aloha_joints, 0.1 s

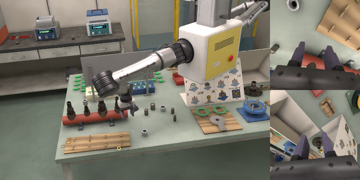R joints 8 109 -23 137 -87 66 9, 299 -420 338, 0 0 -100, 52 -85 0, 34. L joints 55 86 -102 132 53 -60 42, 254 391 132, 0 0 -100, 26 97 0, 49. Torso joints 468. Base. Camera -836 1116 1045, 70 -51 -50, -61 -79 -6
[0.961, 1.492, -1.774, 2.305, 0.918, -1.039, 0.739, 0.52, 0.143, 1.904, -0.405, 2.387, -1.516, 1.160, 0.161, 0.36, 0.468, 0.000, 0.000, 0.000]

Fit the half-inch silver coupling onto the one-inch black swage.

[0.978, 1.444, -1.957, 2.340, 0.727, -0.995, 0.912, 0.52, 0.142, 1.902, -0.405, 2.386, -1.518, 1.160, 0.161, 0.36, 0.468, 0.000, 0.000, 0.000]
